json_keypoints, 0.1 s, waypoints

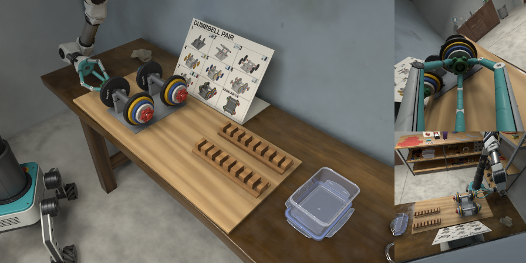R 27 -524 93, -87 -48 -14, -5 37 -93, 42, tips 0 -28 199, 24 14 200, -24 13 200. Base. Camera -1113 -592 797, 72 -20 -66, -27 -96 0
{"arm": {"points": [131.3, -466.3, 110.2, 28.9, -535.1, 122.3, 25.5, -512.0, 64.5], "thumb": [0.0, -27.7, 199.4], "index": [23.9, 14.0, 199.6], "middle": [-23.9, 13.3, 199.6]}, "base": [0.0, 0.0, 0.000]}

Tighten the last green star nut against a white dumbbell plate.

{"arm": {"points": [142.7, -459.9, 110.0, 40.2, -528.9, 122.6, 36.9, -505.4, 63.7], "thumb": [0.0, -26.8, 200.2], "index": [21.7, 15.1, 199.4], "middle": [-23.9, 13.2, 199.8]}, "base": [-0.1, 0.2, 0.000]}
